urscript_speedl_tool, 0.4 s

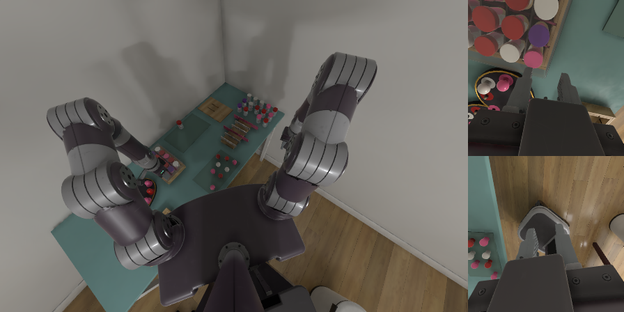R 263 677 390, 0 100 0, 92 0 -39, 28. L -366 768 280, -1 100 0, 85 1 -53, 40. Base. Head -17 63. Camera 881, 0 89 45, 100 0 0

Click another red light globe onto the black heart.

speedl(in_tool([0.001, 0.001, 0.000, 0.00, 0.00, 0.00]), a=5) # right
rq_move(178) # right
speedl(in_tool([0.135, 0.188, 0.000, 0.01, 0.00, -0.56]), a=5) # left
rq_move(146) # left
set_base([0.000, 0.000, 0.000])
set_head([0.00, 0.00])
